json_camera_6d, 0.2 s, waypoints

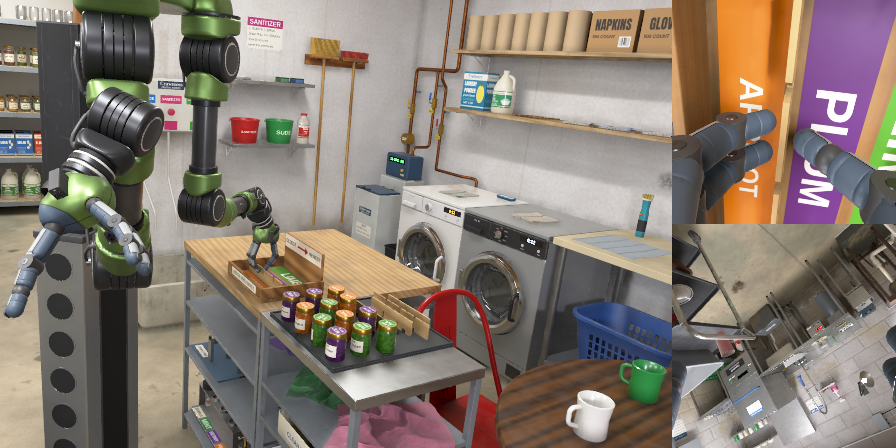R -284 63 644, 26 77 -59, 93 -35 -5, 126, tips 0 -75 146, 12 74 147, -12 74 147. L -248 144 1953, -16 97 19, 84 4 54, 12, tips 0 15 145, 12 -14 146, -12 -14 147. Base. Camera 1549, 8 -96 -25
{"right": {"position": [-0.284, 0.063, 0.644], "rotation": [0.246, 0.537, 0.807, 0.935, -0.351, -0.051], "gripper": 0.126, "thumb": [0.000, -0.075, 0.146], "index": [0.012, 0.074, 0.147], "middle": [-0.012, 0.074, 0.147]}, "left": {"position": [-0.248, 0.144, 1.953], "rotation": [-0.514, -0.245, 0.822, 0.842, 0.040, 0.538], "gripper": 0.012, "thumb": [0.000, 0.015, 0.145], "index": [0.012, -0.014, 0.146], "middle": [-0.012, -0.014, 0.147]}, "base": [0.000, 0.000, 0.000]}

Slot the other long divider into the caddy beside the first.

{"right": {"position": [-0.284, 0.063, 0.644], "rotation": [0.246, 0.537, 0.807, 0.935, -0.351, -0.052], "gripper": 0.126, "thumb": [0.000, -0.075, 0.146], "index": [0.012, 0.074, 0.147], "middle": [-0.012, 0.074, 0.147]}, "left": {"position": [-0.248, 0.135, 1.951], "rotation": [-0.514, -0.245, 0.822, 0.842, 0.040, 0.538], "gripper": 0.012, "thumb": [0.000, 0.015, 0.145], "index": [0.012, -0.014, 0.146], "middle": [-0.012, -0.015, 0.147]}, "base": [0.000, 0.000, 0.000]}
